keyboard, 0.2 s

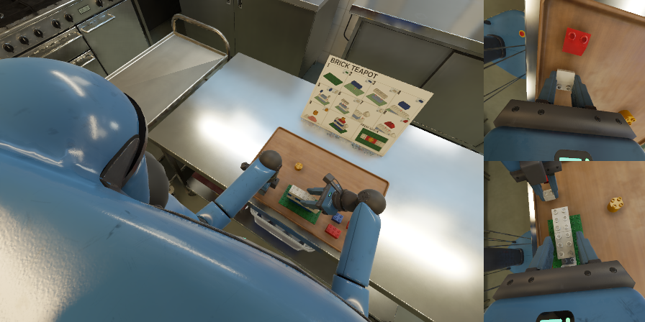R 245 760 278, -52 78 35, 55 0 83, 46. L 91 828 342, 0 100 0, 53 0 85, 31. Base. Camera 1696, 0 87 49, 100 0 0

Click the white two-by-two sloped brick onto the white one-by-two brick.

R> d8 r14 s5 L> d1 r22 s1 q1 x31
